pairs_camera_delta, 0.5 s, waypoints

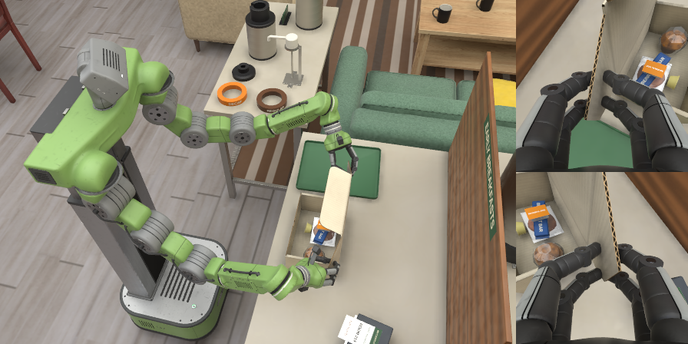R 221 293 1405, 65 1 76, 71 36 -61, 0, tips 19 -7 145, 18 7 146, -18 7 147, -18 -7 146. L 315 3 1604, 34 94 8, -94 34 8, 0, tips 18 7 146, 18 -7 146, -18 -8 146, -18 6 146. Base. Camera 1477, -7 -63 -78

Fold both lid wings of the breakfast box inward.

R: position x=-32 y=-30 z=+26 rotation rx=+9.5 ry=+16.3 rz=+28.9 thumb thumb_x=+0 thumb_y=+15 thumb_z=-8 index index_x=+0 index_y=-24 index_z=-13 middle middle_x=+0 middle_y=-24 middle_z=-14 ring ring_x=+0 ring_y=+24 ring_z=-13 | L: position x=-37 y=+12 z=-9 rotation rx=-5.8 ry=-27.4 rz=-20.2 thumb thumb_x=+0 thumb_y=-15 thumb_z=-8 index index_x=+0 index_y=+23 index_z=-13 middle middle_x=+0 middle_y=+23 middle_z=-13 ring ring_x=+0 ring_y=-23 ring_z=-13 | base forward=+0 left=+0 turn_left=+0.0
